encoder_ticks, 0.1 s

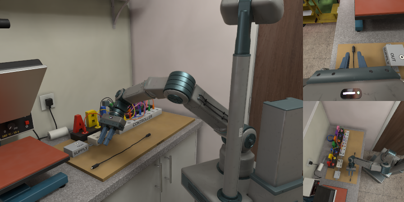R joints 83 -48 111 98 90 87 62, 287 538 112, -39 58 -71, 83 56 0, 24. Torso joints 490. Base. Camera -652 690 568, 89 -36 -29, -38 -92 -2
2991,1503,3313,3167,3066,3042,2750,24,490,0,0,2048

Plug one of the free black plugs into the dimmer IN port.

2985,1482,3352,3208,3149,3002,2727,24,490,0,0,2048
